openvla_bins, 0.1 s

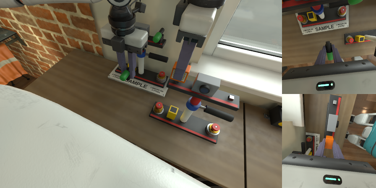R 110 -64 357, -1 59 81, -43 73 -54, 29. L -48 -78 485, 0 59 81, 90 34 -25, 25. Base. Head 28 54. Camera 515, 0 -59 -81

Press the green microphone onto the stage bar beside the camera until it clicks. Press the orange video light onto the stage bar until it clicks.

128 129 129 128 128 128 38 128 128 128 128 128 128 2 128 128 128 128 128
